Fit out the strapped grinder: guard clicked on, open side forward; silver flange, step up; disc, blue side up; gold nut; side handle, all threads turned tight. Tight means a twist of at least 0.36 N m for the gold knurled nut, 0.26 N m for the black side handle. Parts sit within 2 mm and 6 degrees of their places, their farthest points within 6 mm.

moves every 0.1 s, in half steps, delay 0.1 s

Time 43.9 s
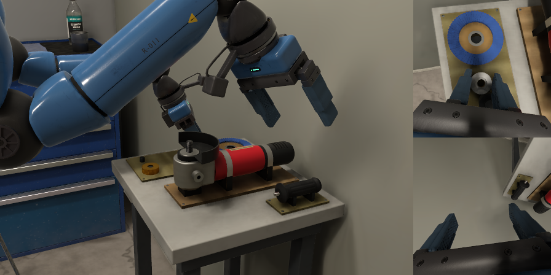C521 R538551402555582517435528571094e441544371 L501601501550587505509500400037e397543470

L495412450500520500500
L495414442500520500500
L494424432500520502500
L492446416498520502500
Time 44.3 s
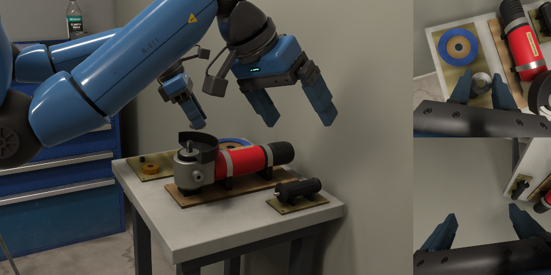C521 R538551401555582517435528571094e441544371 L500582490550587499496501400037e395544468

L491470404498520500500
L491490398500520500500
L491498400500520500500
L491506412498518500500
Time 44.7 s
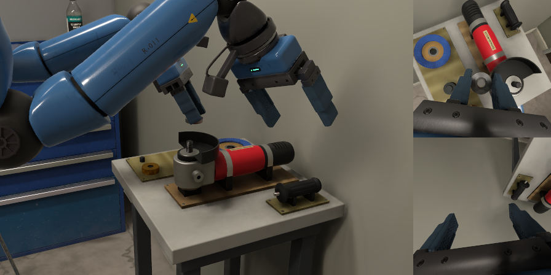C521 R538551401555582517435528571094e440544371 L498575470549587492481501402037e393545465

L492510430498514500500
L496508452500510500500
L498506470500506500500
L499502486
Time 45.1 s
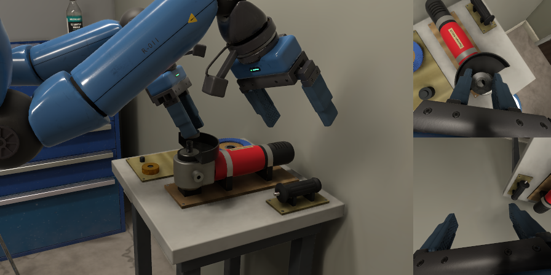C521 R538551401555582517435528571094e441544371 L497576454547587486470501405037e391545462

hold
hold
hold
L498506500498500502500
L498514500
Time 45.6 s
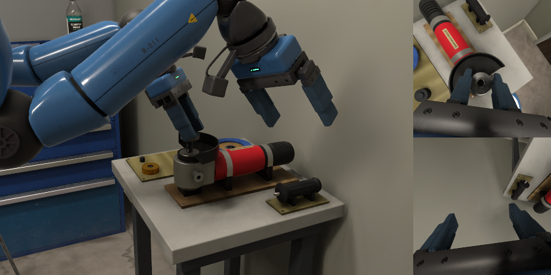C521 R538551401555582517435528571094e440544371 L497577452547587485469501405037e391545462

L498518500498500502500
L498518500
L500518500
L500518500
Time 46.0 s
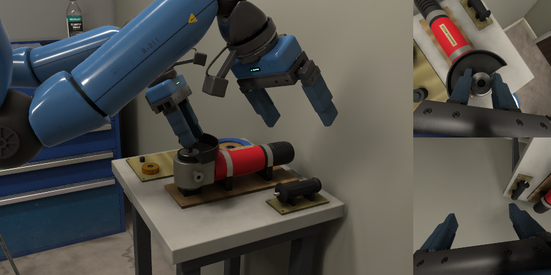C521 R538551401555582517435528571094e440544371 L496580453546588484469499405037e391545462

L500516500
L500514500
L498508500
L498502500
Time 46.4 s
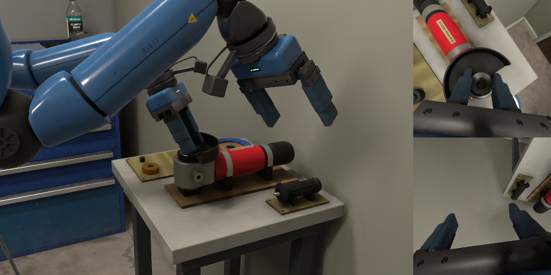C521 R538551401555582517435528571094e440544371 L496584453546588484469499405037e391545462

hold
hold
L500502500500500500510
hold
hold
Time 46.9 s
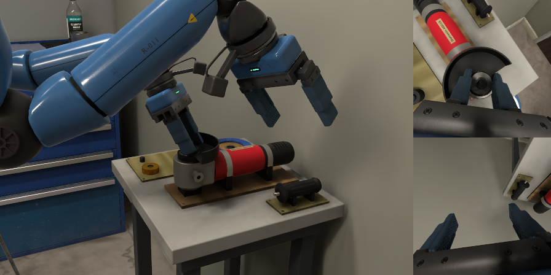C521 R538551401555582517435528571094e440544371 L496585453546587484469499405038e390545462

hold
hold
hold
L500484500
L500470500500500500486
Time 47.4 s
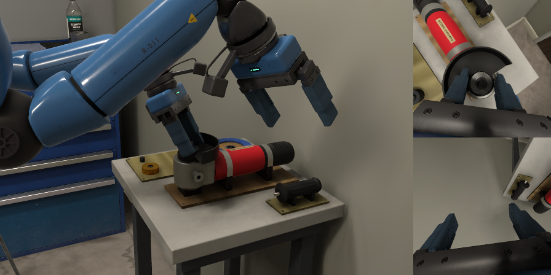C521 R538551401555582517435528571094e440544371 L496585453546587484469499405047e390545462

L500462502
L505460510
L516468531500500496500
L527480555498500494500
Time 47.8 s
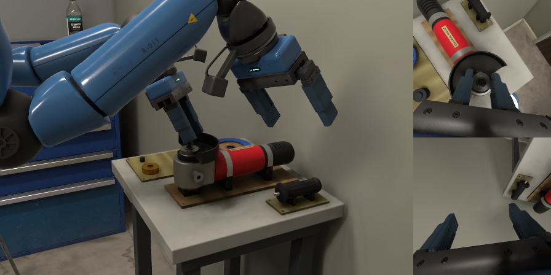C521 R538551401555582517435528571094e441544371 L497577454546587484469499405033e392545462

L536490574498500492500
L540494586497500490500
L541506588497500490500
L540516584497500490500
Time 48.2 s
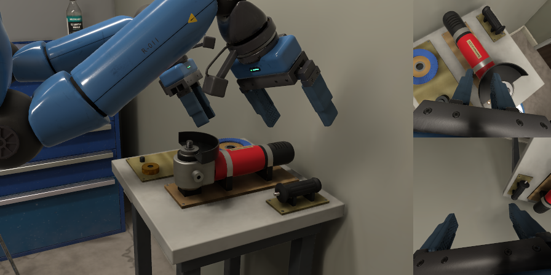C521 R538551401555582517435528571094e440544371 L504574469551584483469499405033e397544466

L534532574497500490500
L529546565497500490500
L529560559499498490500
L527570555500498492500
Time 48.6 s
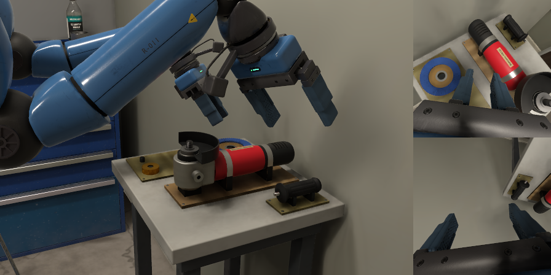C521 R538551401555582517435528571094e440544371 L512581486557580480469499405033e403541472

L520566547498500492500
L516556535498500492500
L511542523
L507524516
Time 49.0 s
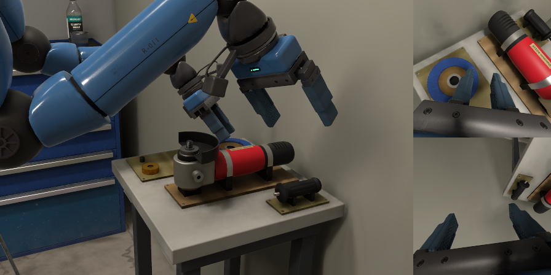C521 R538551402555582517435528571094e440544371 L517595496562576479469499405033e408539477

L500510508502500498500
L500502500
L500500498
hold
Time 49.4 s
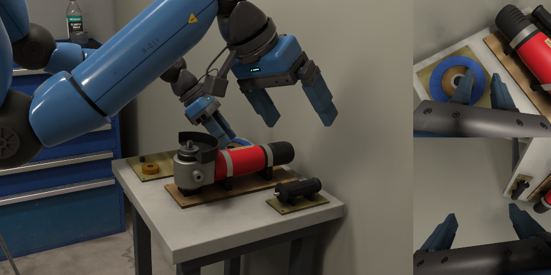C521 R538551401555582517435528571094e440544371 L518599499563575480469500405033e410538478

L500502500
L500512500
L502522498
L500526498
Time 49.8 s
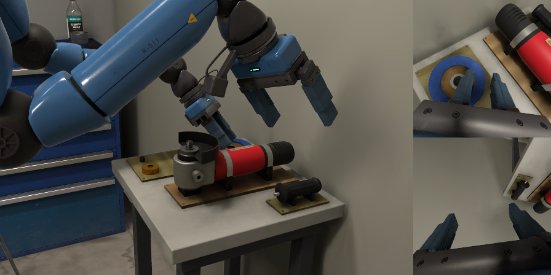C521 R538551401555582517435528571094e440544371 L518600499563575480469500405033e410538478

L498522500
L498512500
hold
L500500500
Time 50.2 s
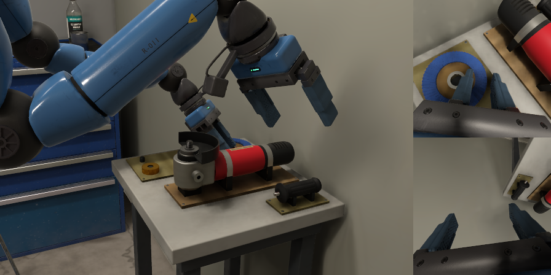C521 R538551401555582517435528571094e440544371 L518605498563575480469500405033e411537479

L500500500498498500467
hold
L498500500500500500500
hold
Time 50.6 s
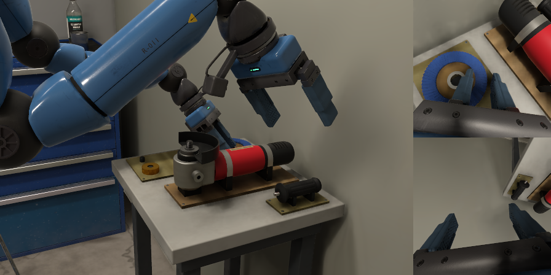C521 R538551401555582517435528571094e440544371 L518605499563575480470500405033e411537479

hold
hold
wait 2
L500486500
L500470496
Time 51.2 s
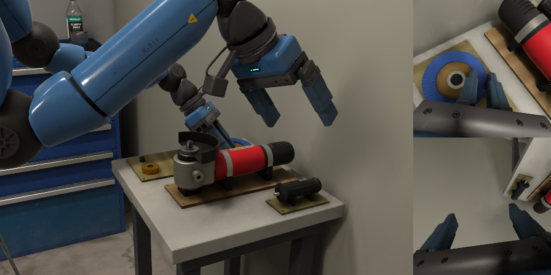C521 R538551401555582517435528571094e440544371 L518605499563575480470500405021e411537479

L493450482500502500500
L482436465
L478424453500504500500
L475420445
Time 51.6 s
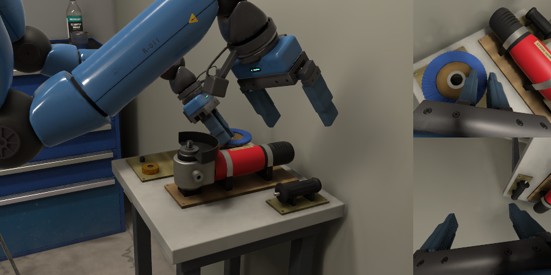C521 R538551402555582517435528571094e440544371 L516595495563575479469500405021e406540476

L473422441500504500500
L471430437500506500500
L466448428498506500500
L462468416498506500500
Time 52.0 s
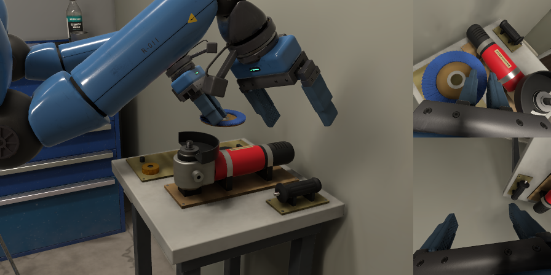C521 R538551401555582517435528571094e441544371 L510578482562575478466500406021e398543470

L459482410
L457490408500504498500
L457500410500506498500
L458506414
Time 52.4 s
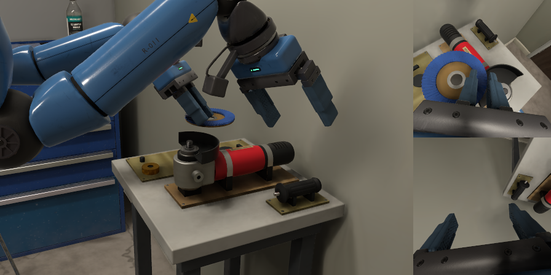C521 R538551401555582517435528571094e441544371 L501573462561575476463500407021e388545464

L464508428498504500500
L473508441
L482506459500502500500
L487504473500502500500
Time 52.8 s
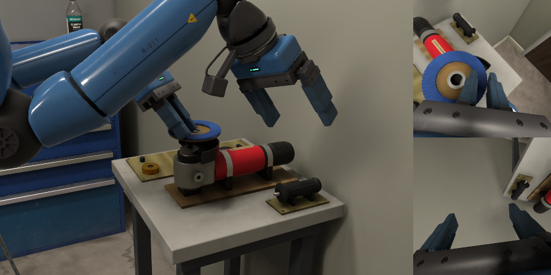C521 R538551401555582517435528571094e441544371 L493575446561575474461500408021e379546462

hold
L498500496
hold
hold
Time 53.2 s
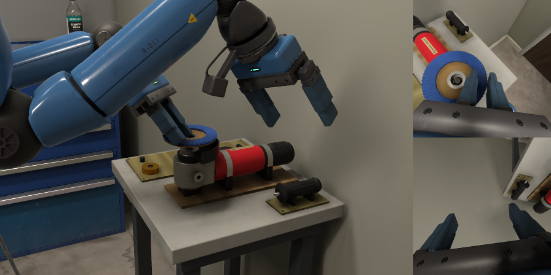C521 R538551401555582517435528571094e440544371 L492575442561575473460500408021e378546462

L500508500500500502500
L500516500
L500518500
L500518500
